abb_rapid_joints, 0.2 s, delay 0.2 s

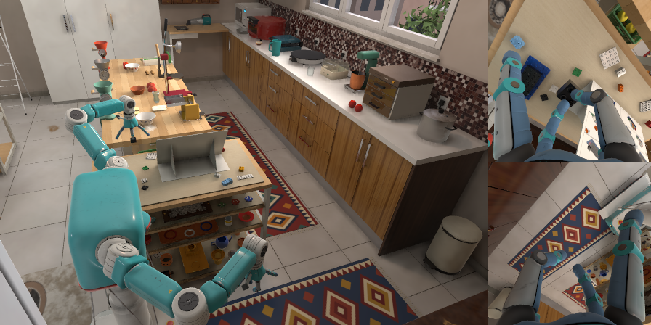R joints 71 76 -57 96 -86 93 121, 481 -388 141, 1 0 -100, -8 100 0, 19, tips 0 -16 123, 92 0 112, 0 16 123, -96 0 109. L joints 68 144 -78 100 -62 87 60, 149 679 245, -1 1 -100, 3 100 1, 9, tips 0 12 122, 87 0 116, 0 -10 121, -87 0 116. Torso joints 342. Base. Camera 158 -1068 1202, 30 77 -56, 94 -34 4
T_ROB_R: MoveAbsJ [70.7,76.3,-57.1,95.8,-86.3,93.3,121.0], vmax, fine, tool0;
T_ROB_R: g_MoveTo 18.7;
T_ROB_R: Set_thumb [0.0,-15.9,123.3];
T_ROB_R: Set_index [92.0,0.0,112.2];
T_ROB_R: Set_middle [0.0,16.2,123.1];
T_ROB_R: Set_ring [-96.3,0.0,108.6];
T_ROB_L: MoveAbsJ [67.9,144.3,-77.9,99.5,-62.0,86.8,60.3], vmax, fine, tool0;
T_ROB_L: g_MoveTo 8.8;
T_ROB_L: Set_thumb [0.0,12.0,122.2];
T_ROB_L: Set_index [86.7,0.0,116.0];
T_ROB_L: Set_middle [0.0,-10.2,121.5];
T_ROB_L: Set_ring [-86.8,0.0,116.0];
Set_torso [341.6];
Set_base [0.0,0.0,0.0];

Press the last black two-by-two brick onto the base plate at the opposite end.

T_ROB_R: MoveAbsJ [70.4,77.2,-56.8,96.8,-86.0,93.1,121.3], vmax, fine, tool0;
T_ROB_R: g_MoveTo 18.5;
T_ROB_R: Set_thumb [0.0,-16.2,123.1];
T_ROB_R: Set_index [95.9,0.0,108.3];
T_ROB_R: Set_middle [0.0,16.8,123.7];
T_ROB_R: Set_ring [-95.6,0.0,109.1];
T_ROB_L: MoveAbsJ [68.1,145.3,-78.0,100.1,-61.9,86.8,60.0], vmax, fine, tool0;
T_ROB_L: g_MoveTo 5.3;
T_ROB_L: Set_thumb [0.0,10.4,121.0];
T_ROB_L: Set_index [86.5,0.0,116.2];
T_ROB_L: Set_middle [0.0,-7.4,120.4];
T_ROB_L: Set_ring [-86.5,0.0,116.2];
Set_base [-85.2,-0.6,0.4];
